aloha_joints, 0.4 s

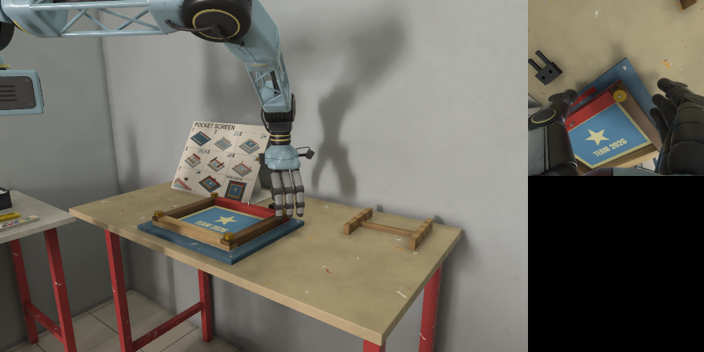R joints 43 87 62 93 91 -62 -23, 754 -30 76, 1 -1 -100, -30 -95 0, 131, tips 0 -79 176, 30 78 178, 0 76 178, -30 78 178. Torso joints 784. Camera 168 -948 433, 48 84 -25, 86 -50 -2
[0.743, 1.520, 1.082, 1.626, 1.586, -1.079, -0.398, 0.86, 0.000, -0.079, 0.176, 0.030, 0.078, 0.178, 0.000, 0.076, 0.178, -0.030, 0.078, 0.178, 0.784]

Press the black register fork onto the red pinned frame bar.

[0.703, 1.497, 1.101, 1.666, 1.502, -1.035, -0.032, 0.70, 0.000, -0.069, 0.177, 0.030, 0.060, 0.178, 0.000, 0.058, 0.178, -0.030, 0.060, 0.178, 0.785]
